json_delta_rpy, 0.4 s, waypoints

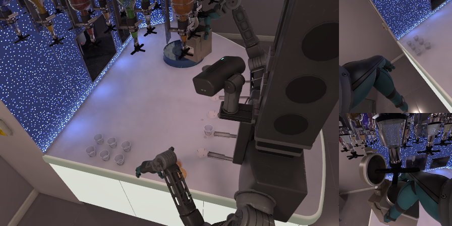R 382 -545 855, 27 56 -78, 90 -43 1, 90, tips 15 -8 124, 20 98 125, 3 97 126, -13 97 122. L 502 9 370, 0 0 -100, -100 0 0, 96, tips 15 12 123, 21 -106 124, 4 -106 125, -13 -107 122. Base. Camera 150 554 1453, 25 -65 -72, -96 -28 -8

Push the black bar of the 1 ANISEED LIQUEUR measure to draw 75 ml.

{"right": {"position": {"x": -0.7, "y": -2.0, "z": 5.1}, "rotation": {"roll": -1.0, "pitch": 0.4, "yaw": 0.0}, "grip": 0.79, "thumb": {"thumb_x": 1.6, "thumb_y": 48.4, "thumb_z": 0.8}, "index": {"index_x": 0.0, "index_y": -27.2, "index_z": 0.7}, "middle": {"middle_x": 0.9, "middle_y": -23.4, "middle_z": -2.9}, "ring": {"ring_x": 0.6, "ring_y": -6.8, "ring_z": 0.9}}, "left": {"position": {"x": 0.5, "y": -1.5, "z": 0.2}, "rotation": {"roll": -0.1, "pitch": 0.0, "yaw": 0.0}}}
